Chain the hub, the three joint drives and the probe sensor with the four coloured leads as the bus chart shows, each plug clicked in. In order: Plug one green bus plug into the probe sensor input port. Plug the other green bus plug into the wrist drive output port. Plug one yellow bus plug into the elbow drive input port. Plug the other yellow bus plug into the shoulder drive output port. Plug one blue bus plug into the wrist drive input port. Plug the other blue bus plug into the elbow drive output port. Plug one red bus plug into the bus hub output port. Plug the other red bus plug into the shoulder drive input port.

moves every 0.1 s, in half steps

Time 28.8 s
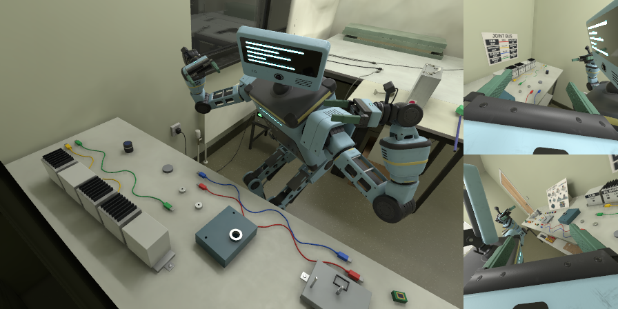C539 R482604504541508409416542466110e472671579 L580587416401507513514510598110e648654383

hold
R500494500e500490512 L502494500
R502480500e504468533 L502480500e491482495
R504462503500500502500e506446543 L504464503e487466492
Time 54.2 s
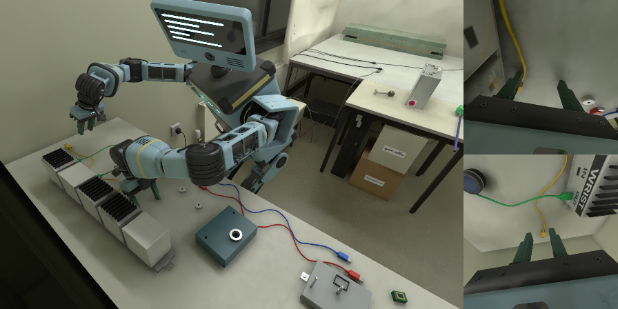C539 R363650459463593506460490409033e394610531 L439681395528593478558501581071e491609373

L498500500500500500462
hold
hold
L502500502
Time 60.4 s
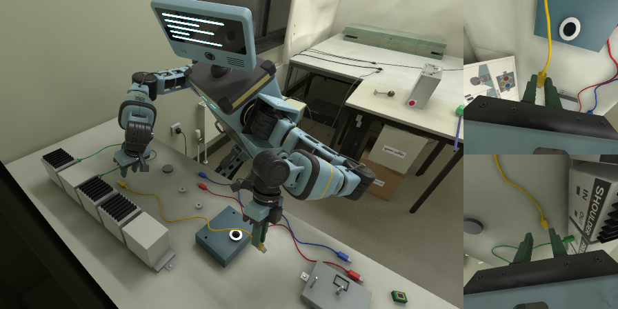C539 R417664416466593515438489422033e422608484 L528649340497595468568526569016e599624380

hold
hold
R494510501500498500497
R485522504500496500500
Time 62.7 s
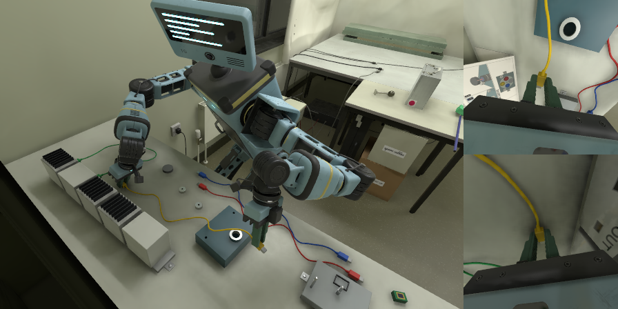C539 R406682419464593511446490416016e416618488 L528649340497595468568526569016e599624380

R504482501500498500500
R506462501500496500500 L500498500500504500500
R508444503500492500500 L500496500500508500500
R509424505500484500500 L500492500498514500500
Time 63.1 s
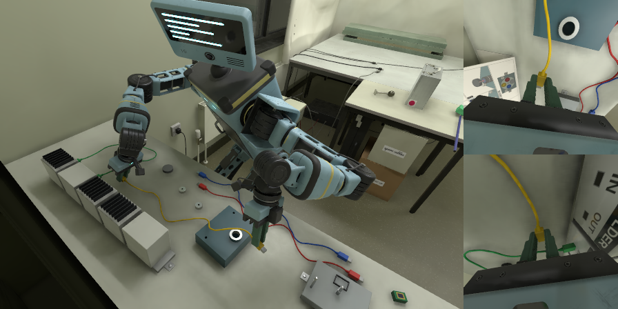C539 R408672420464593509451489414016e415613490 L528648340495595468571526566016e599624380

R511410509502478500500 L498490500498520498500
R512400514502474500500 L496488501498524498500
R512402516502472498500 L493486505496526497500
R510416515500470500500 L482484518496528497500
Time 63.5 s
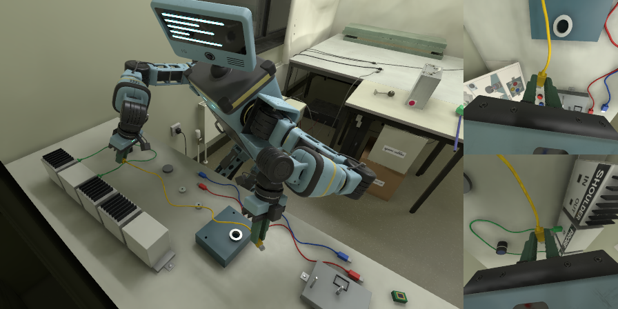C539 R410651422463593502469490405016e412601495 L526645341491594467582526551016e600624381

R510432515500468500500 L465482534497530496500
R510452513502468500500 L447480551497530496500
R510468513502466500500 L433478564496530497500
R510476513502466500500 L426478573496532497500
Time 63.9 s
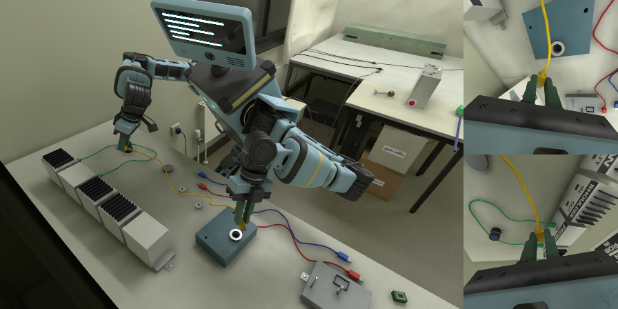C539 R413641426463593493495490401016e409595502 L514641353486593467592524529016e595620375

R510478513502466500500 L423478577497534496500
R510480513500464500500 L421478576497532496500
R510480513500464500500 L421476576498532498500
R510480513502466500500 L421476576498532498500
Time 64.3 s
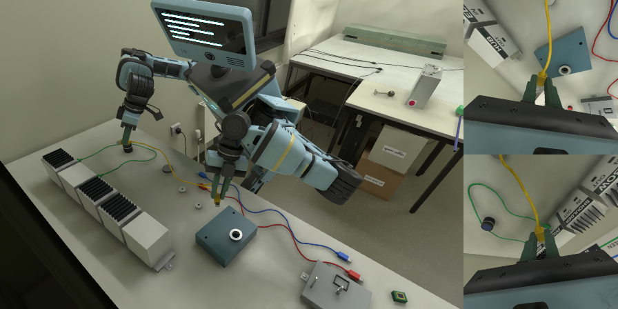C539 R415637428466593485518491402016e406593508 L499636368481593468597522508016e579613365

R512478514502466500500 L423476577496532497500
R512478514500466500500 L423478577497532496500e395450472
R512480514500466498500 L421478576497532496500
R512480516502464498500 L421474576496532497500
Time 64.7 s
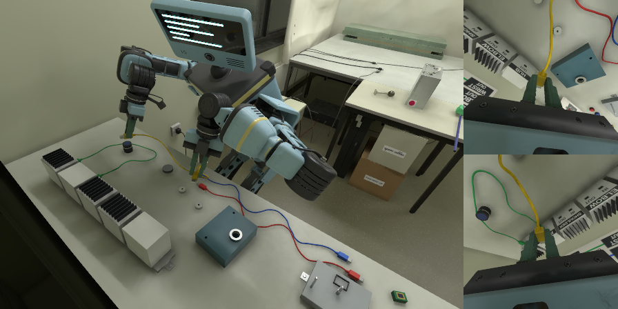C539 R418632432472593476546491412016e403592514 L480631387476593471596518480016e556602358

R510482513502464500500 L424480575498534498500
R508496503500468500500 L427494561498530498500
R503514492500472500500 L430510543496528497500e422480508
R495538475502476500500 L435536516498524498500
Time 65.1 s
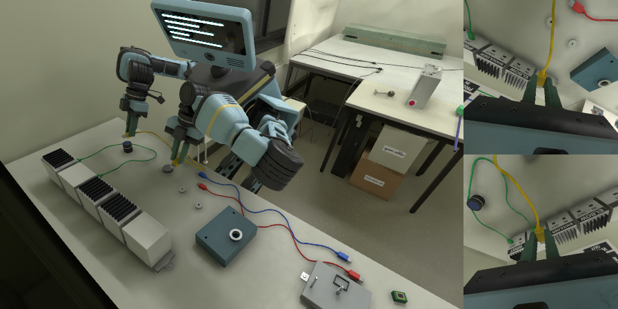C539 R419632432478593471564492424016e401594518 L466630399473593474591516461016e534595359

R489560458502480500500 L443558490498520500500
R485578446500482500500 L449578473498516500500
R482584441498482502500 L450586463498516500500
R481586443498484502500 L453588461498516500500
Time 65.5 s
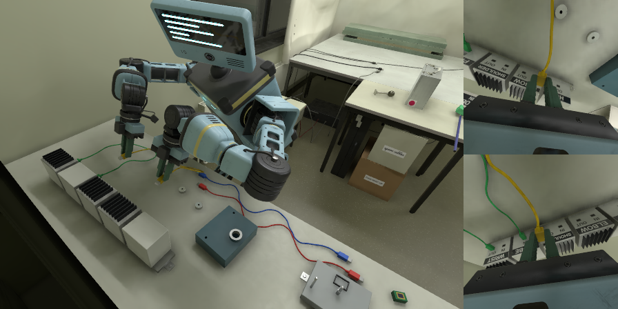C539 R415650420482593468576492435016e401604511 L452648394471593478584514447016e529603358

R481584445500486500500 L455586462498514500500
R482578451500488500500 L462578467498510500500
R485568462500492500500 L470568470498506500500
R487552474500496502500 L481554477498504502500
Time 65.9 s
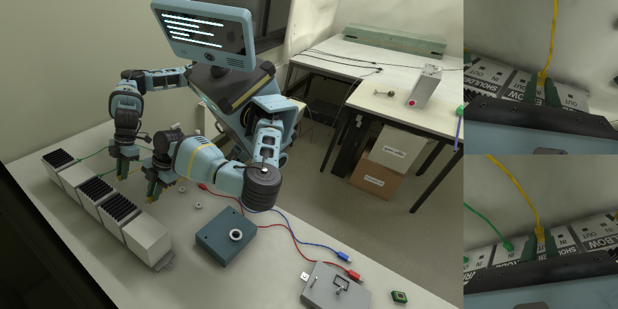C539 R412666410485594468581492441016e404614504 L444664387470593479580513441016e526612357

R490536485 L490538485
R495520491 L495522489
R497510496 L497510494500500500500
R498504498
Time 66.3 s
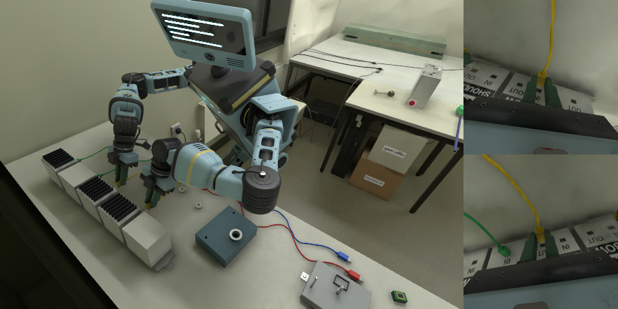C539 R411670408485593467581493442016e405617502 L443668386469593479580513441016e526615357

hold
hold
hold
R494504497502498502500 L499504494
R489508492503498504500 L498508486498502498500
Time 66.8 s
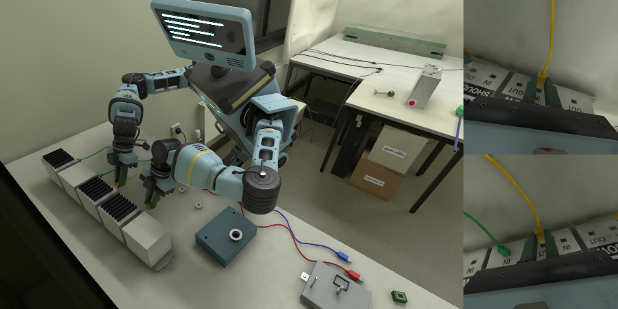C539 R410671408484593468581494442016e405617502 L443669385469593478580513441016e527615357

R487508488503500504500 L496508483
R489506489 L492504485
R491502491 L492502487
R491500489500500502500 L491500489
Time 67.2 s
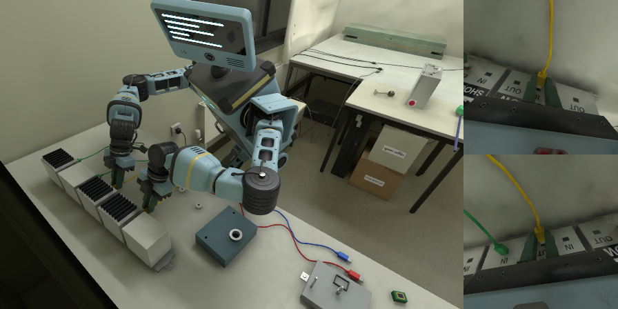C539 R408672406482593469581496442016e407617499 L441670382470593478579512440016e526616357

R490500487 L490498487498500502500
R488500484 L488500484
R488500482 L488500482
R485500480498500502500 L487500478
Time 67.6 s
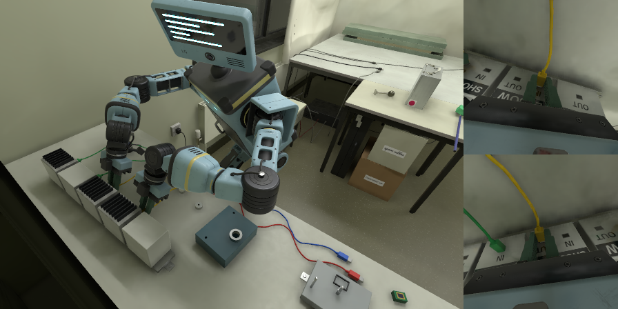C539 R406672403482594470581497442016e409617496 L439670379470593478579511440016e526616357

R485502480496500503500 L485502478497500504500
R483502480493502505500 L483502476493500505500
R488502484491500507500 L486504482491500507500
R488502486489500509500 L488504484489498509500
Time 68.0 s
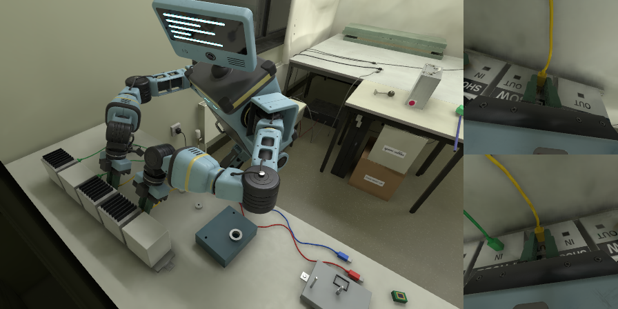C539 R405672402480592467582497442016e410618496 L439670378468592476578511439016e526616357

R493502491494500503500 L493502491495498505500
R498500498500500498500 L498502498504498501500
R500500502503500496500 L500500500504500499500
R502500502503500496500 L502502502502500498500
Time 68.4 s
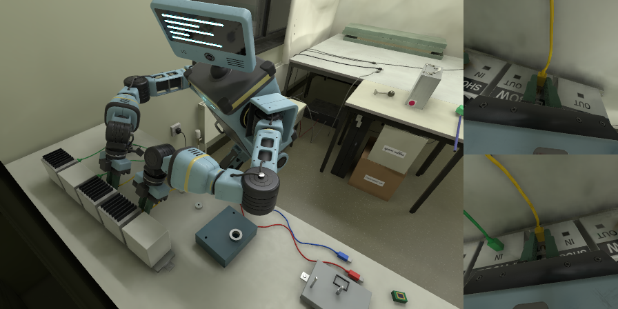C539 R405672402481593468582497442016e409617496 L439670378469592477579512439016e526616357

R502500502 L502502502502500498500
hold
hold
R502500502502500500511 L502502502502500498511
